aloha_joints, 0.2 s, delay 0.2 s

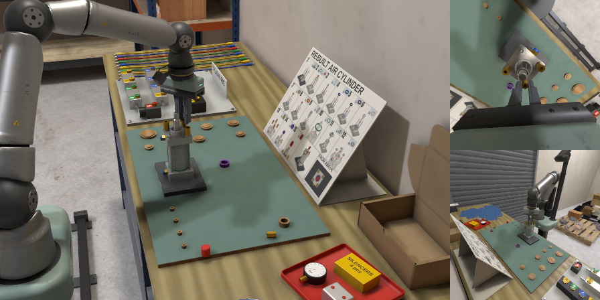R joints -72 29 -56 94 25 70 147, 472 270 1046, 0 0 -100, -70 71 0, 13. Torso joints 487. Base. Camera 244 -1004 1667, 23 84 -49, 96 -26 -1
[-1.263, 0.505, -0.971, 1.648, 0.442, 1.221, 2.560, 0.12, 0.487, 0.000, 0.000, 0.000]

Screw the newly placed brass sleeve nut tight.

[-1.264, 0.506, -0.970, 1.647, 0.443, 1.222, 2.562, 0.25, 0.487, 0.000, 0.000, 0.000]
